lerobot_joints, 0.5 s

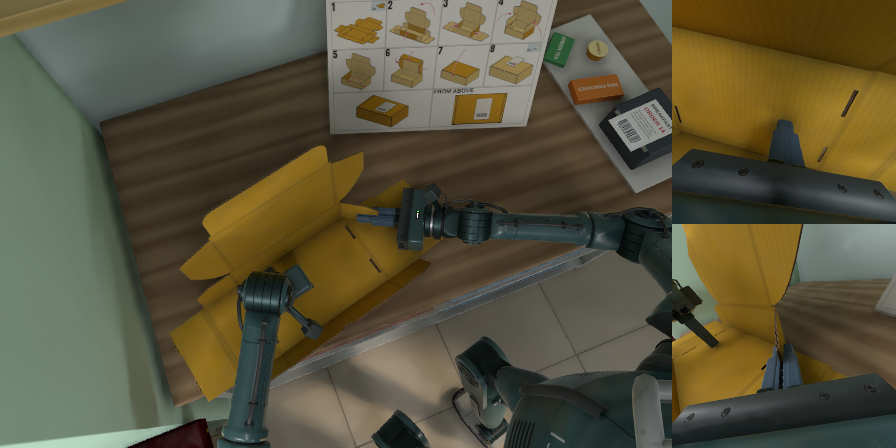R joints 27 36 -53 100 13 -12 -148, 544 -50 851, 73 65 -21, 66 -75 -4, 2. L joints 57 36 -61 91 65 -86 41, 518 159 837, 12 -17 -98, 11 98 -16, 0. Torso joints 367. Base. Camera 308 215 1793, 26 -21 -94, -63 -78 0
{"right_j1.pos": 27.4, "right_j2.pos": 35.8, "right_j3.pos": -53.4, "right_j4.pos": 99.6, "right_j5.pos": 13.4, "right_j6.pos": -12.5, "right_j7.pos": -147.6, "right_grip.pos": 2, "left_j1.pos": 57.0, "left_j2.pos": 36.0, "left_j3.pos": -60.9, "left_j4.pos": 91.0, "left_j5.pos": 65.4, "left_j6.pos": -85.9, "left_j7.pos": 40.9, "left_grip.pos": 0, "t1.pos": 367.2, "forward.pos": 0.0, "left.pos": 0.0, "turn_left.pos": 0.0}

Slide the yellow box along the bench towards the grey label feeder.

{"right_j1.pos": 23.7, "right_j2.pos": 40.7, "right_j3.pos": -51.6, "right_j4.pos": 104.5, "right_j5.pos": 12.2, "right_j6.pos": -12.0, "right_j7.pos": -146.9, "right_grip.pos": 0, "left_j1.pos": 55.2, "left_j2.pos": 35.0, "left_j3.pos": -62.0, "left_j4.pos": 95.7, "left_j5.pos": 63.8, "left_j6.pos": -86.6, "left_j7.pos": 46.3, "left_grip.pos": 0, "t1.pos": 366.5, "forward.pos": 0.0, "left.pos": -0.1, "turn_left.pos": 0.0}
